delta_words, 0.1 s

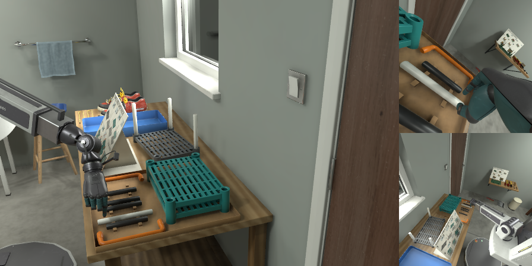R -337 682 1061, 0 100 1, 33 1 -94, 8, tips 15 29 121, 15 66 122, 6 37 87, -8 31 78, -19 33 70. Base. Camera 738, -1 36 93, 100 2 0

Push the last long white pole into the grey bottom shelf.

R down 14 near 2 tipaway 0 close 1t500500500i500500500m500500500r500500500l500500500 B500500500
